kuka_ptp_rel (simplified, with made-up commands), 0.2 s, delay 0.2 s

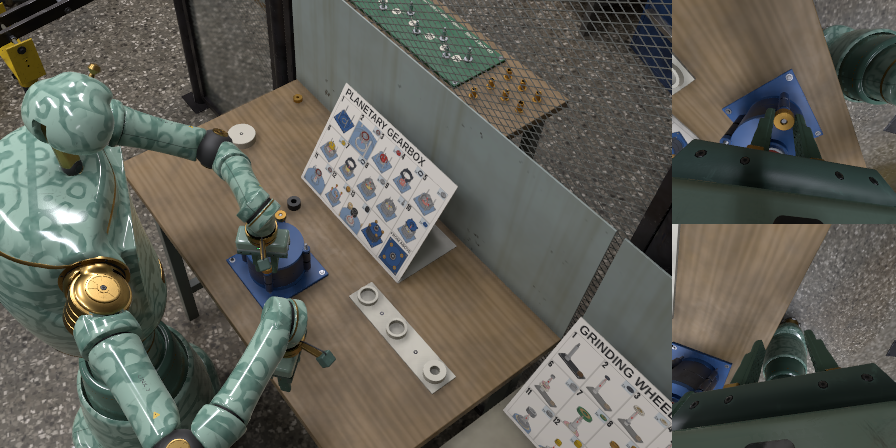R joints 71 76 -68 126 120 -111 -66, 369 -341 173, 0 1 -100, -50 -87 -1, 55. L joints 64 2 -71 97 113 -142 -153, 383 -48 123, 0 1 -100, -93 38 0, 27. Torso joints 351. Base. Camera 281 -987 1511, 17 58 -80, 96 -28 0

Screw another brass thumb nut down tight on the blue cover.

R: PTP_REL {A1 0.03, A2 -0.08, A3 -0.02, A4 -0.06, A5 0.02, A6 -0.06, A7 0.05}
L: PTP_REL {A1 -0.31, A2 0.14, A3 0.36, A4 0.17, A5 -0.26, A6 0.07, A7 -0.55}
L: GRIP(41.5)
